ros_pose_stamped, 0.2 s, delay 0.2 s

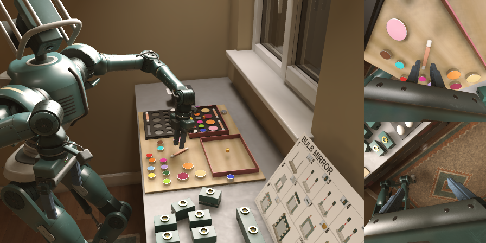R 321 -451 319, 0 0 -100, 0 -100 0, 110. L 433 224 59, -12 -14 -98, 78 -62 -1, 25. Base. Camera 754 -1053 878, -20 86 -48, 98 21 -3
right_pose: {position: {x: 0.3214, y: -0.4512, z: 0.3192}, orientation: {x: 1.000, y: 0.000, z: 0.000, w: 0.000}}
right_gripper: {position: 0.1100}
left_pose: {position: {x: 0.4327, y: 0.2245, z: 0.0586}, orientation: {x: 0.896, y: 0.435, z: -0.088, w: 0.037}}
left_gripper: {position: 0.0253}
base: {forward: 0.0000, left: 0.0000, turn_left: 0.000}

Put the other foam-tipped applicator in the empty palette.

left_pose: {position: {x: 0.4337, y: 0.2256, z: 0.0491}, orientation: {x: 0.890, y: 0.446, z: -0.087, w: 0.038}}
base: {forward: -0.0001, left: 0.0001, turn_left: 0.000}
